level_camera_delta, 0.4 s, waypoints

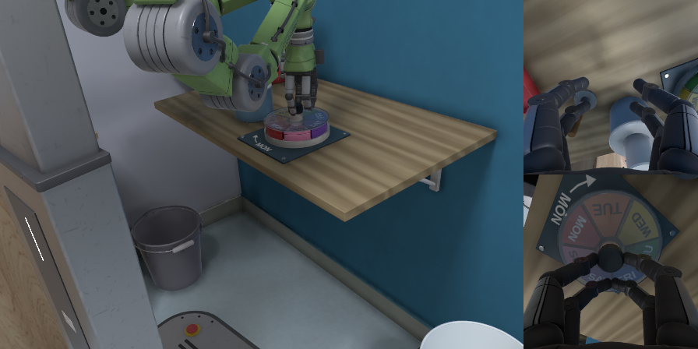R 64 386 1003, 0 100 0, 30 0 95, 28, tips 18 -22 146, 18 22 146, -18 6 141, -18 -5 140. L 35 364 1243, 0 100 0, 20 0 -98, 57, tips 19 37 146, 18 -37 147, -18 -37 147, -18 36 147. Base. Camera 463, -4 49 87, 100 9 0

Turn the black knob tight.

R499500497500518500485t501536481i499452470m500471480r500529481 L500500500500500500499t500499500i500500500m500500500r500500500 B500500500
